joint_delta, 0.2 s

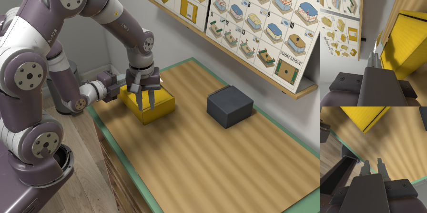R joints 11 9 30 104 0 36 -43, 397 -253 178, 0 0 -100, 53 -85 0, 25. L joints -42 43 40 90 27 -75 -93, 524 -101 148, 95 -27 -15, -15 3 -99, 0. Torso joints 758. Base. Camera -189 -683 814, 63 41 -67, 50 -87 -6

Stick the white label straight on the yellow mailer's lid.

R468577481416495517446490 L437518491488643504478499 B500500500
